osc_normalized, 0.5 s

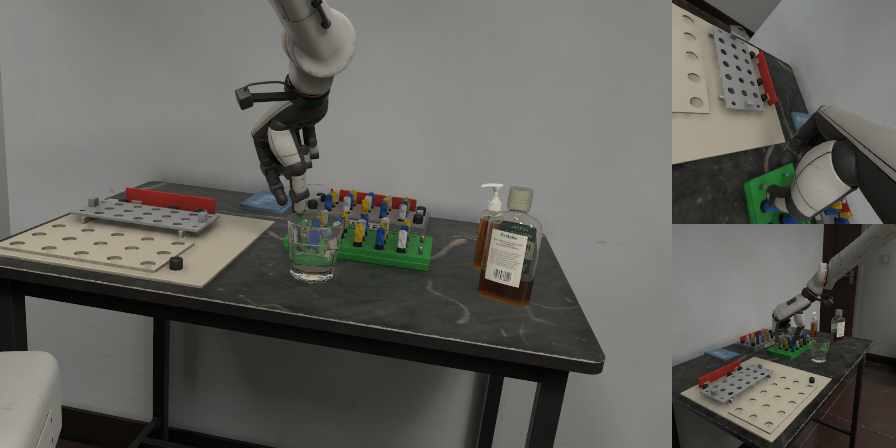R 685 -368 835, 9 -24 -97, 95 31 1, 21, tips 21 36 177, 22 96 178, 9 62 104, -14 58 93, -30 56 84. Base. Camera -288 -203 1078, 93 -24 -27, -22 -97 9

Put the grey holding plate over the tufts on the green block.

[0.287, 0.602, -0.002, 0.168, -0.004, -0.454, 0.69, 0.000, 0.000, 0.000, 0.000, 0.000, 0.000, 0.000, 0.000, 0.000, 0.000, 0.000, 0.000, -0.003, -0.006, 0.008, 0.000, 0.000, 0.000]
